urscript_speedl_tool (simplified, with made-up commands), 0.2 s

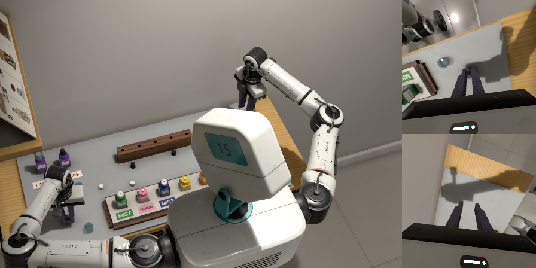R 262 1569 1285, 0 100 0, 49 0 -87, 36. L -327 1699 894, 0 100 0, -98 0 -18, 15. Base. Camera 1728, 5 80 60, 100 -7 0

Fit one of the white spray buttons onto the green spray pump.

right: speedl(in_tool([0.000, 0.000, 0.000, 0.00, 0.00, 0.00]), a=5)
right: rq_move(184)
left: speedl(in_tool([-0.002, -0.012, -0.068, 0.00, 0.00, 0.00]), a=5)
left: rq_move(240)
set_base([0.000, 0.000, 0.00])
